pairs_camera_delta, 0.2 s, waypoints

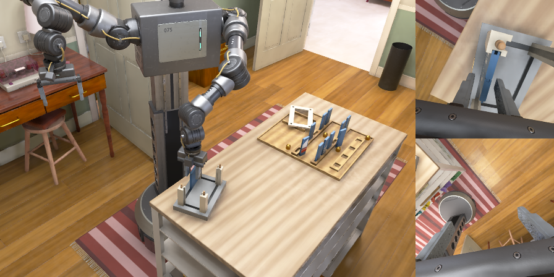R -506 -138 1302, -3 79 61, -94 19 -30, 110. L -63 148 1527, -3 80 60, 93 24 -28, 35. Base. Camera 1141, 3 -79 -61

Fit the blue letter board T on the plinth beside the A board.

R: position x=+0 y=+0 z=+0 | L: position x=+0 y=-5 z=-4 rotation rx=+0.5 ry=+0.3 rz=+0.5 | base forward=+0 left=+0 turn_left=+0.0
